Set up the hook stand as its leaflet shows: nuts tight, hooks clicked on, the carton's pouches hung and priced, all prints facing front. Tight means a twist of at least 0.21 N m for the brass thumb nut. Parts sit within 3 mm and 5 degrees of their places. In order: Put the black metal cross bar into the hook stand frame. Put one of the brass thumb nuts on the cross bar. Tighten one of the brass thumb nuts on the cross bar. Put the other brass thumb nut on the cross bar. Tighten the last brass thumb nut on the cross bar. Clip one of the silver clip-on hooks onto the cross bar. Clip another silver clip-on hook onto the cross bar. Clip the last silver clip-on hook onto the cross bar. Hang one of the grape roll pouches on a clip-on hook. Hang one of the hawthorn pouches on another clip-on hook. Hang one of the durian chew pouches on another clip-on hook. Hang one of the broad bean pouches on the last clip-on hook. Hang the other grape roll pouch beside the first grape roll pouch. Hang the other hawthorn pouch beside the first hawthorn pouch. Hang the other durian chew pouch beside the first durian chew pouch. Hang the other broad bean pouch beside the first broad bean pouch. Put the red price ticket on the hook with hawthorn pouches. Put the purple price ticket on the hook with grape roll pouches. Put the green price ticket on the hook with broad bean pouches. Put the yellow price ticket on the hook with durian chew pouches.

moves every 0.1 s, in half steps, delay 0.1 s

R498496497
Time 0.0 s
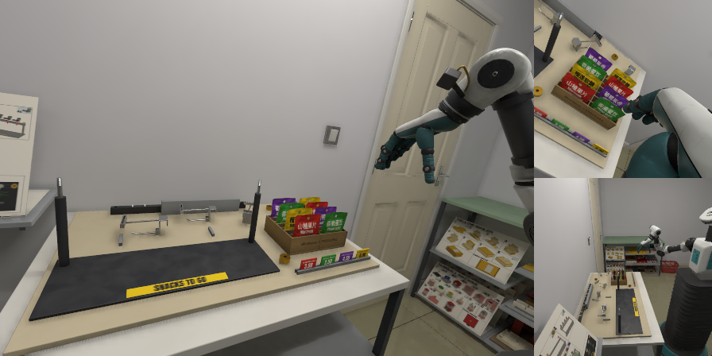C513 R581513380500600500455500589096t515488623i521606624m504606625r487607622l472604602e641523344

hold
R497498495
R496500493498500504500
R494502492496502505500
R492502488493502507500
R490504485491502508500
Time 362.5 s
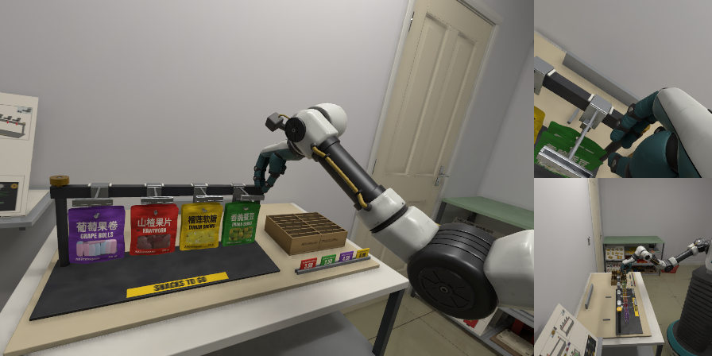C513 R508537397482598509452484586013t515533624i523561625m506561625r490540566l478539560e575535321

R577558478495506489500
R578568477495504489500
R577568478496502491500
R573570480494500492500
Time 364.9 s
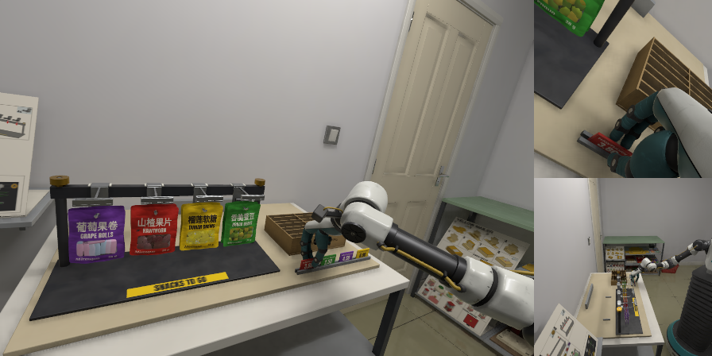C513 R544579388500600500455500589010t515534625i524560626m506559626r490540566l478539560e617548317

Rt500506500i500493500m500495500
Rt500505500i500493500m500494500
Rt501504498i499497498m500498498
Rt501511496i499495497m500496497r500500498l501501498
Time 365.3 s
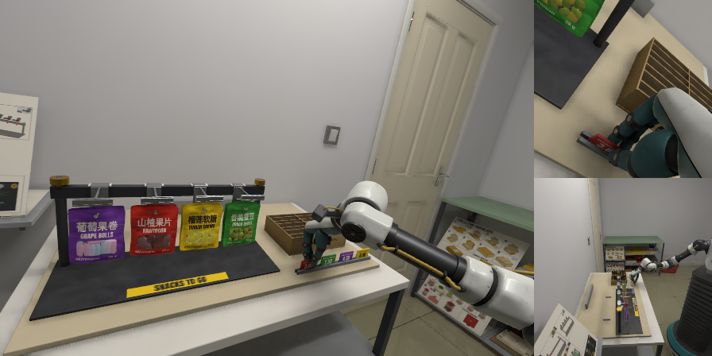C513 R544579388500600500455500589000t515538625i524554627m506554626r490540566l478539560e617548317

Rt502518492i498493496m499493495r500500497
Rt502518493i498492497r500500497l501500497
Ri498491497m499492496r500500497l500500497
Rt502516494r500500497
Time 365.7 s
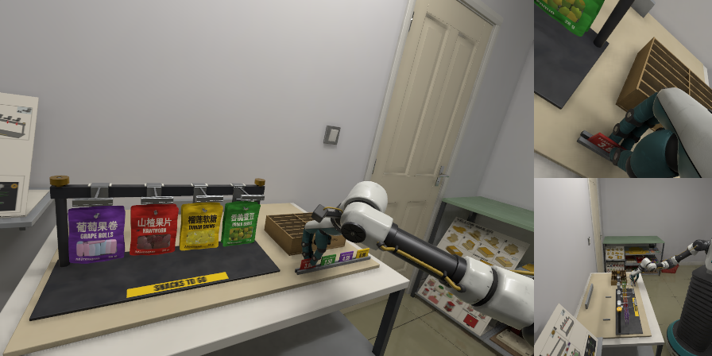C513 R544579388500600500455500589000t515540624i524553626m506554625r490540563l479539557e617548317

Rr500500497l500500498
Rr500500497l501501498
hold
Rr500501497l500501498
R499486496
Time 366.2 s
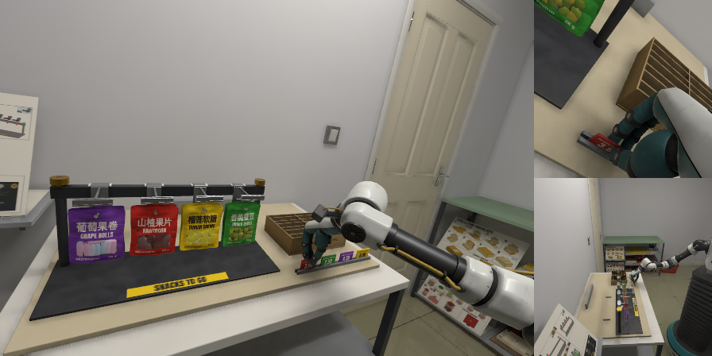C513 R544579388500600500455500589000t515540624i524553626m506553625r490540559l479540554e617548317

R498468494502500499500
R486448483i497491496r500501499l500501498
R467434465504498499500
R445426450507496500500
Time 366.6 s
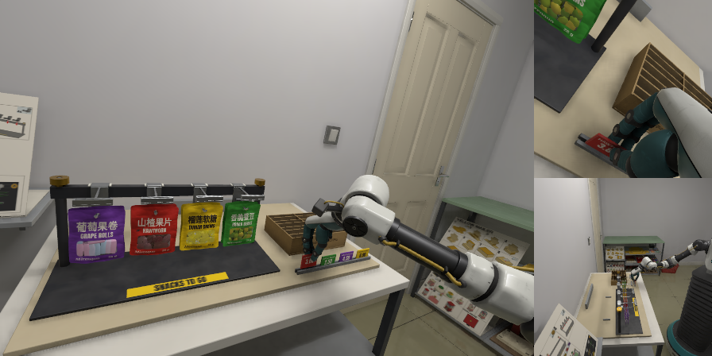C513 R543574387501600501455500589000t515540624i524553626m506553625r490541557l478541552e617547318

R433426444507494500500r499501499
R426426446507494500500
R422430451509494499500
R418434456509494499500
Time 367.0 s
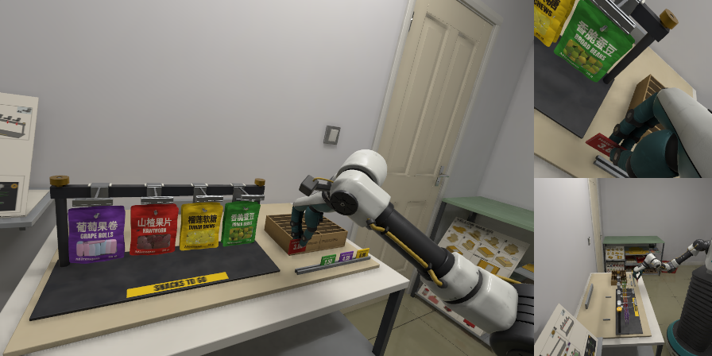C513 R531559377500600506452495588000t515540624i523553625m506553625r490542556l478542551e600552313

R413436460509494499500
R407438466509494499500
R405442470509494499500
R403444474511492498500
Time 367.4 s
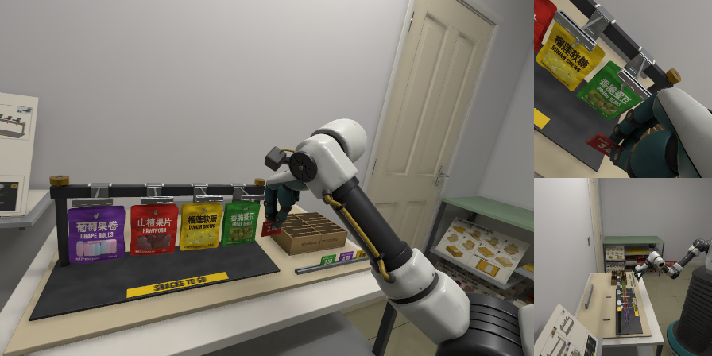C513 R513547370500599512449490585000t515540624i523553625m506553625r489542556l478542551e574551304

R402444476512492499500
R402446479512492499500
R401448482513492501500
R402448484513492501500
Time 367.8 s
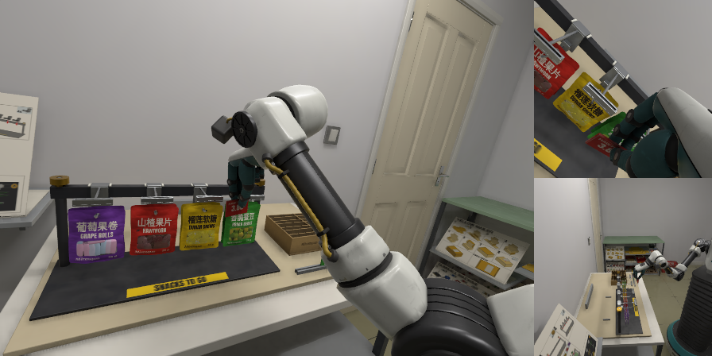C513 R493536366501598519444485581000t515540624i523553625m506553625r489542556l478542551e553541296

R407450483513492501500
R422456485510494501500
R445466486507496500500
R470476491506496501500
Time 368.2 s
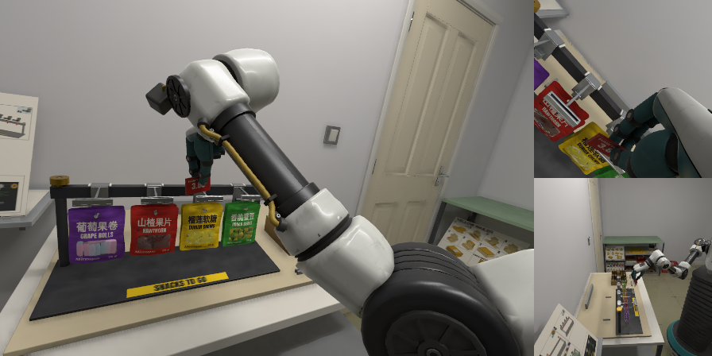C513 R474527363500596526440479577000t515540624i523553625m506553625r489542556l478542551e541529291

R488488493
hold
hold
B500501500
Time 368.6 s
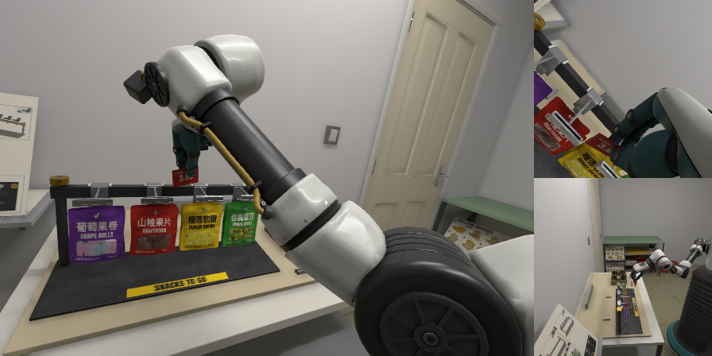C513 R470524362499596529438477575000t515540624i523553625m506553625r489542556l478542551e539526290

B504508495
B511520488
B519533480
B525543474
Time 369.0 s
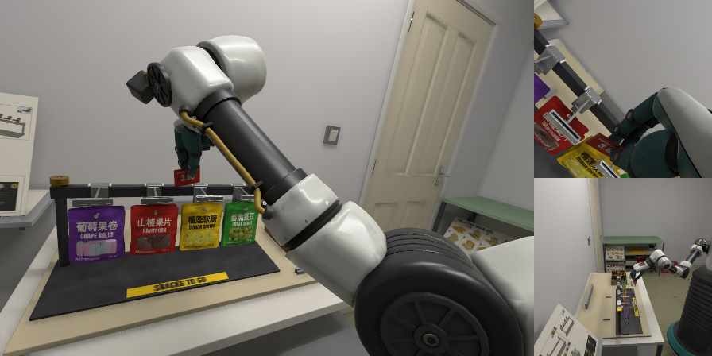C513 R470524363499596528440477576000t515540624i523553625m506553625r489542556l478542551e537526288

B528549470
B529550469
B526546472
B521537477
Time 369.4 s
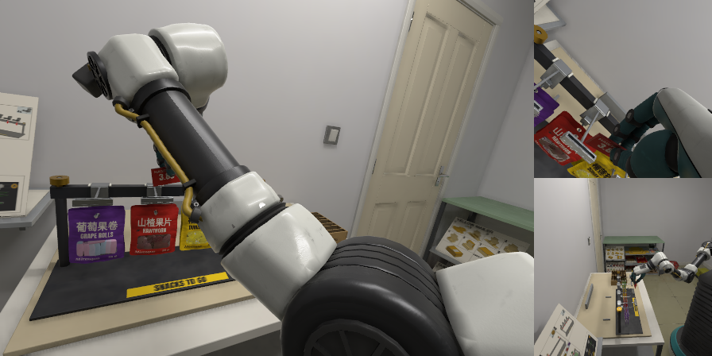C513 R460524359502596529446477581000t515540624i523553625m506553625r489542556l478542551e523526281

B514524485
B506511493
hold
hold
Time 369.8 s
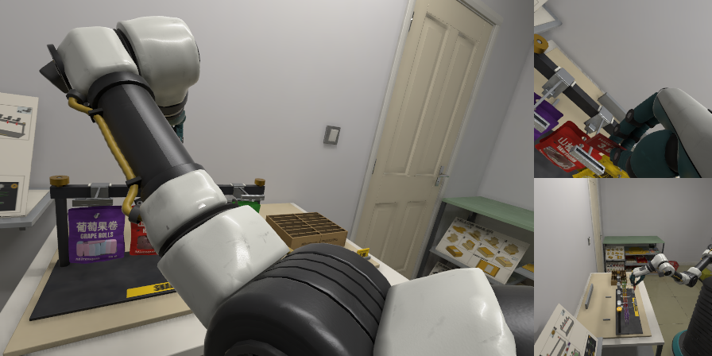C513 R456524358503596529450477583000t515540624i523553625m506553625r489542556l478542551e516526278

hold
hold
hold
hold
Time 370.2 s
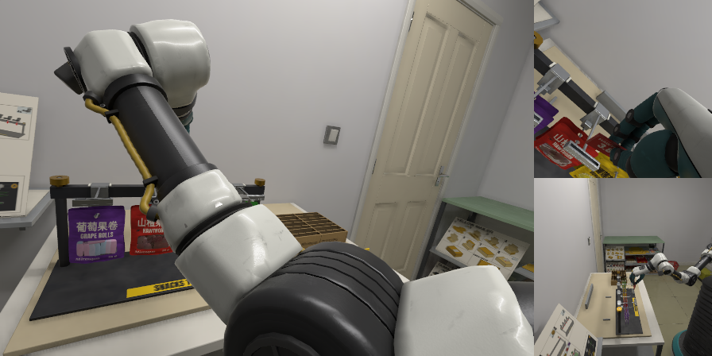C513 R458524359503596528450477583000t515540624i523553625m506553625r489542556l478542551e516526278

hold
hold
hold
hold
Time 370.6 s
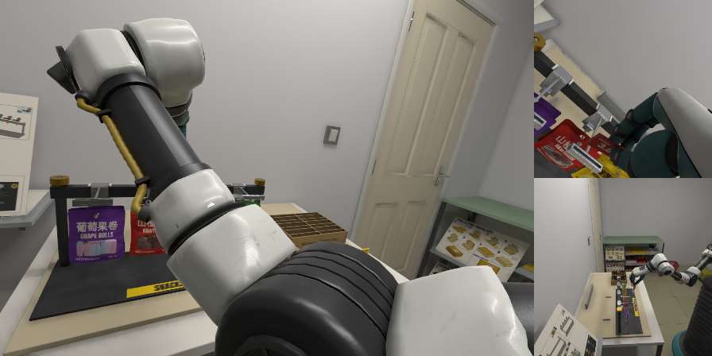C513 R457524359503596529450477583000t515540624i523553625m506553625r489542556l478542551e516526278

R501506497
R499516498501502502500
R502520499
R502518499
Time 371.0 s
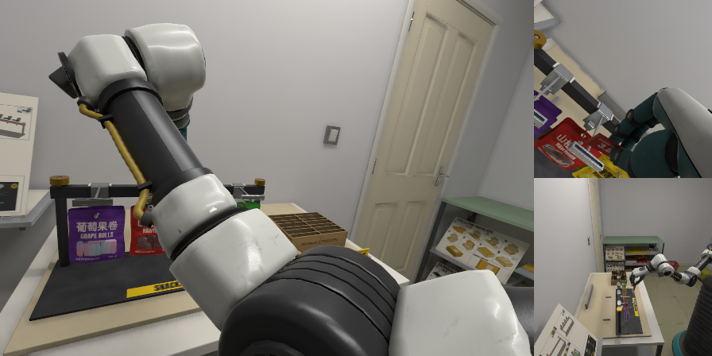C513 R458526359503596529450476584000t515540624i523553625m506553625r489542556l478542551e516527277

hold
hold
hold
R499498496500502500500
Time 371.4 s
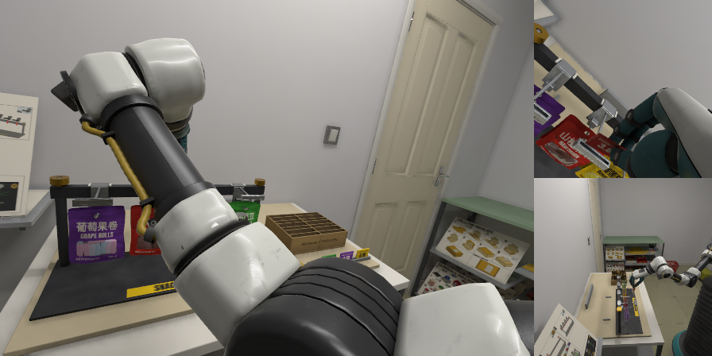C513 R458529359503596529451476584000t515540624i523553625m506553625r489542556l478542551e517529277

R499500496500504500500
R498502497
R498502497
R499504496
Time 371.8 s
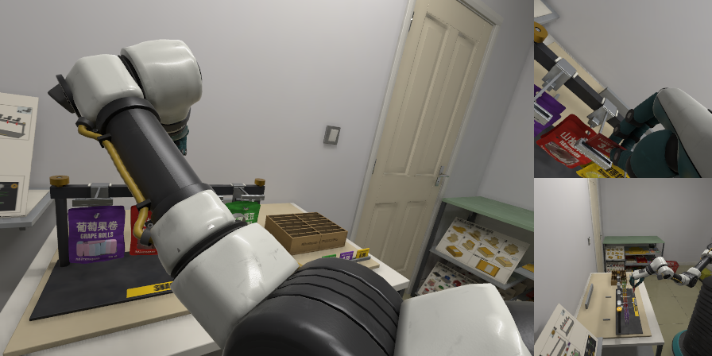C513 R457530359503596529452476585000t515540624i523553625m506553625r489542556l478542551e517528277

R502504496
R503502493
R503500493
R498502494498500497500
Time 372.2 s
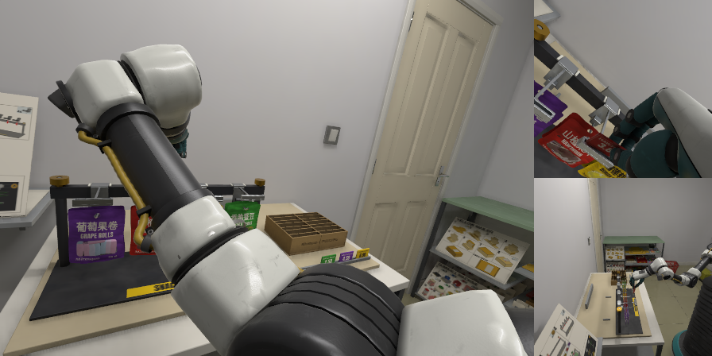C513 R458531359503596529452476585000t515540624i523553625m506553625r489542556l478542551e517529276

R496502498492502496500
R493502500489502495500
R496500501486500497500
R499500503482500502500
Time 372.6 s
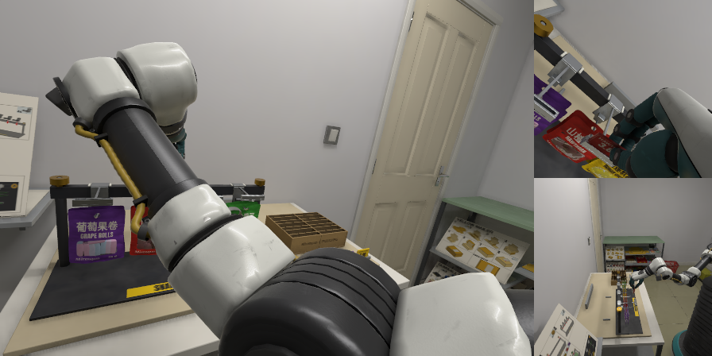C513 R457532359506597524453482586000t515540624i523553626m506553625r489542556l478542551e516527277

R502500506480500506500
R503502508479500509500
R504502507479500509500
R503502505484500508500t501517494m500493497
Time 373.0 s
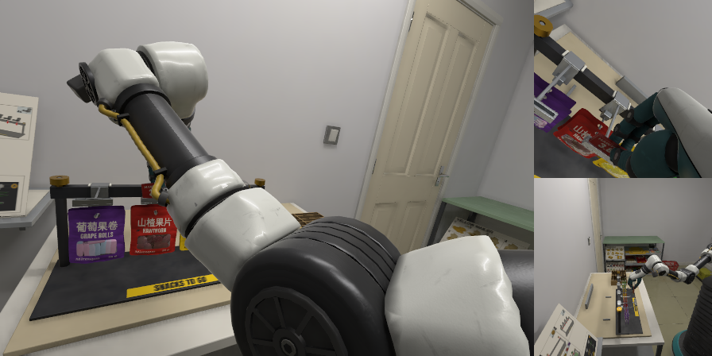C513 R457533361502600510453492588000t514540624i523553625m506553625r489542556l478542551e517523282

R501500502491500504500
R502498499497500502500
hold
hold
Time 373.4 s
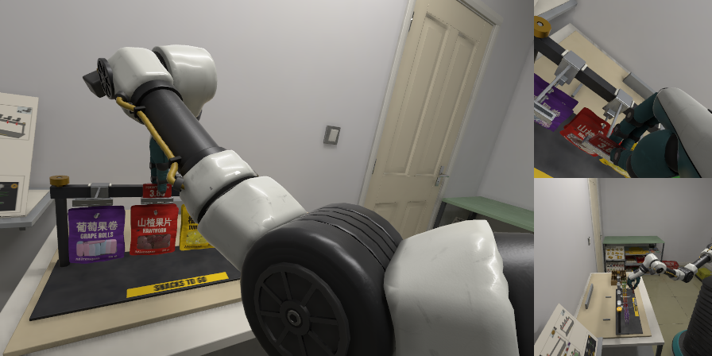C513 R457534361499600504453496588000t514540624i523553625m506553625r489542556l478542551e518521285

hold
Rt501508497i499495498m500496498
R501496497t499500500i500499500m500499500
Rt500498500i500502500m500502500
Rt500496500i500504500m500505500
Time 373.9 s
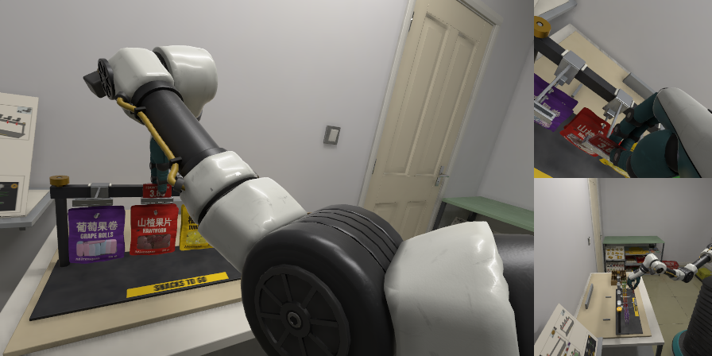C513 R457534361499600504453496588000t514539624i524554626m506554625r489542556l478542551e518521285

Rt500495500i500506500m500506500r500499502l500499501
Rt501496500i500505500r501497503l501497503
R501494497m500502500r500499506l500499504
Rr500499504l500499503
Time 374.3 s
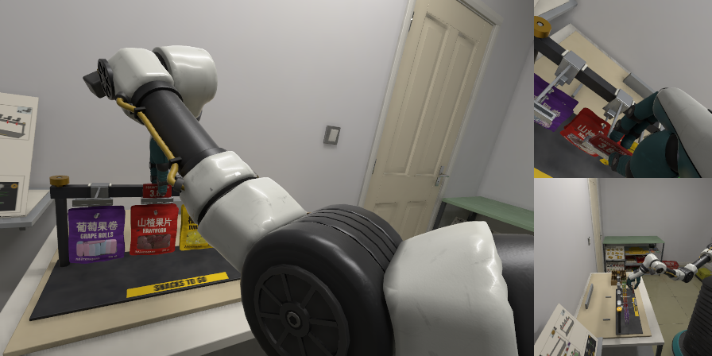C513 R457534361499600504453496588010t514534625i524559626m506560626r490541558l478540552e518521285

Rl501499505
Rr500500502l501499504
Rr500500502l501500504
Rr500500502l500500502
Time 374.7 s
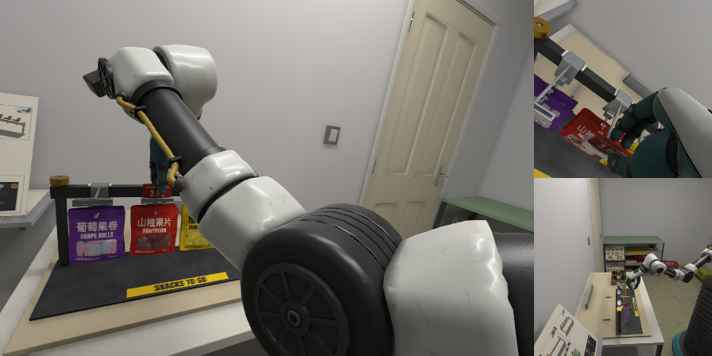C513 R457534361499600504453496588011t515534624i524560626m506560625r490540562l479539558e518521285

Rr500500502
R502492496r500500502
R502476496
R512458499t500497500i500502500m500502500
R542454513500500500500
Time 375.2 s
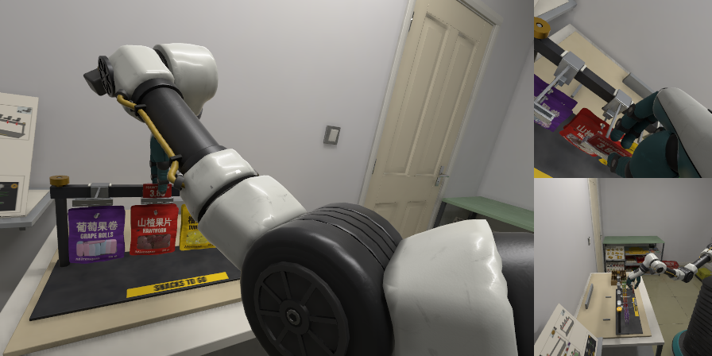C513 R458533361499600504453496588011t515534624i524560626m506560625r490540565l478539560e518520285

R580464526t500498500m500502500
R607478537497500499500
R614488537
R614496537
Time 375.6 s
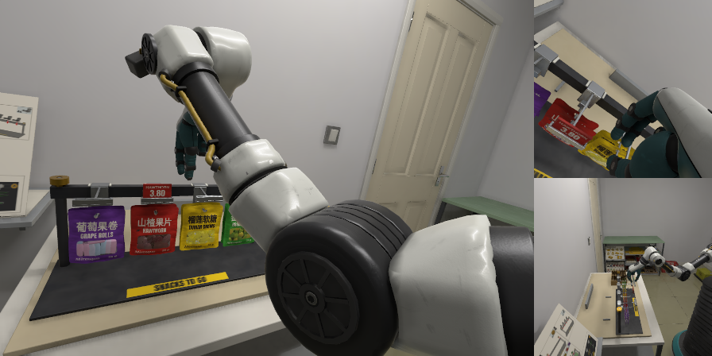C513 R471526366499600503453497588016t515531624i524562626m506562625r490540566l478539560e524522291

R611504536
R609510538
R609514538499502498500
R608520536
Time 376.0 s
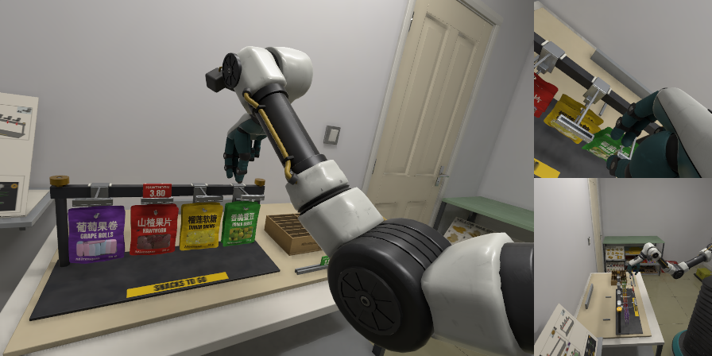C513 R494527375499600503453497588016t515531624i524562626m506562625r490540566l478539560e541529301

R611524536
R610528535498500501500
R608532536
R605536535
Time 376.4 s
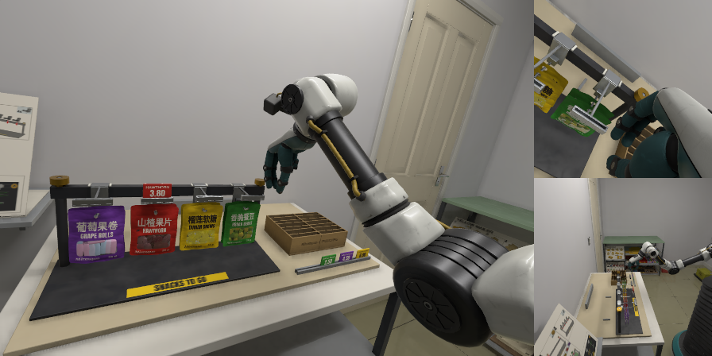C513 R516532383500600502454498589016t515531624i524562626m506562625r490540566l478539560e565532308

R604540534
R603546532
R602550533499500498500
R599554533
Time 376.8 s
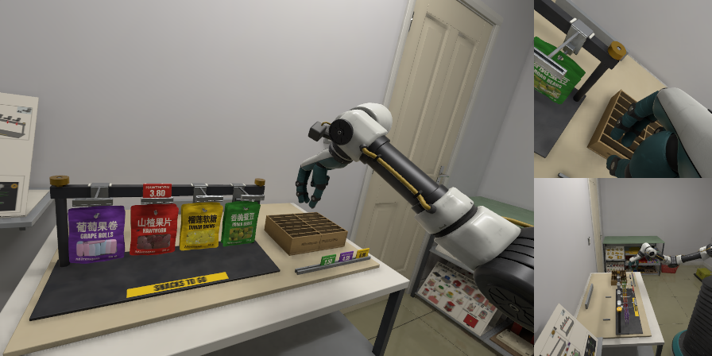C513 R537541390500600501454499589016t515531624i524562626m506562625r490540566l478539560e592528310

R594560533
R590566531
R587570529
R580572526498502501500
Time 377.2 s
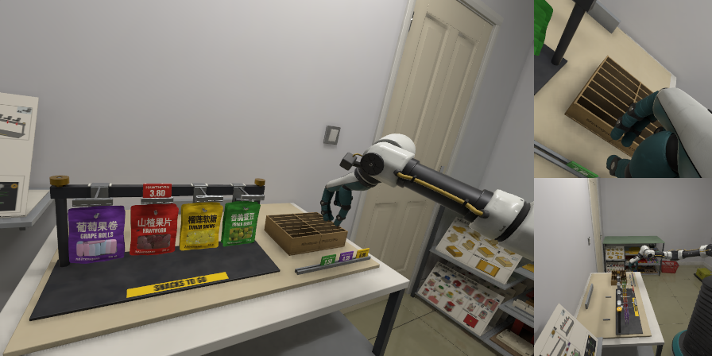C513 R557554397500600501454500589016t515531624i524562626m506562625r490540566l478539560e611520308

R570572523
R553558515
R534540508
R518520502
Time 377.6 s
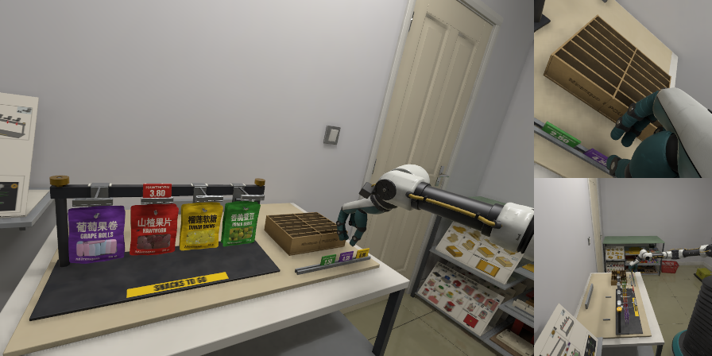C513 R571569403499600499454500589016t515531624i524562626m506562625r490540566l478539560e614519307

hold
hold
hold
hold
R499510498
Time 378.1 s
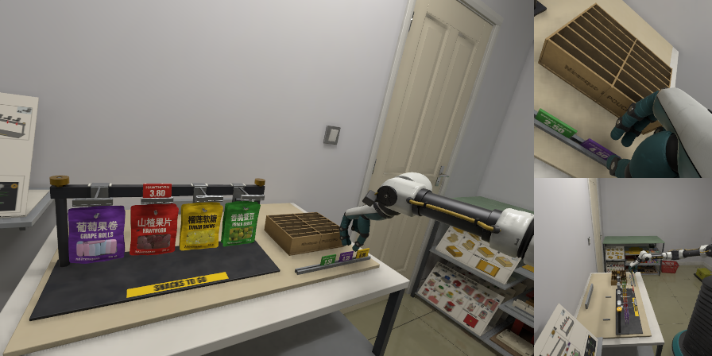C513 R574572403500600500454500589016t515531624i524562626m506562625r490540566l478539560e614520306

R499524498
R501532497502502499500
R501526497
R499516496
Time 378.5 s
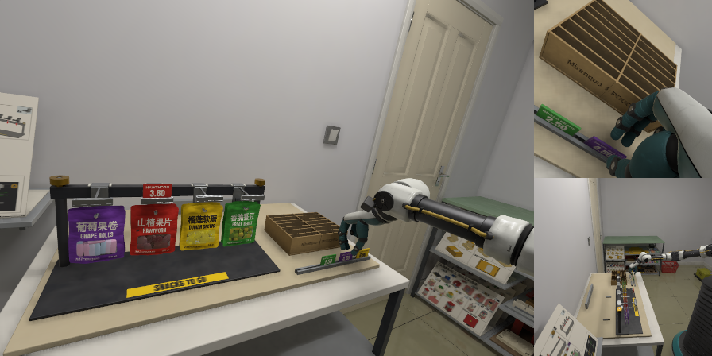C513 R574576404500600500455500589016t515531624i524562626m506562625r490540566l478539560e612524306

R499502496500500500500
hold
Rt500506500i500494500m500495500
hold
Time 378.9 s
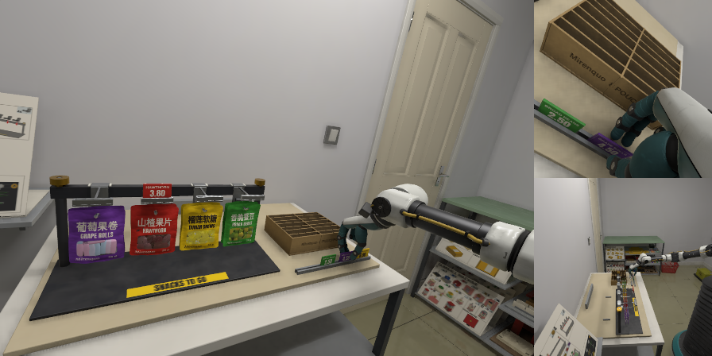C513 R574579404500600500455500589016t515531624i524562626m506562625r490540566l478539560e611525305

Rt500506500i500494500m500495500
Rt500505500i500494500m500495500
Rt500505500i500494500m500495500
Rt500505500m500494500
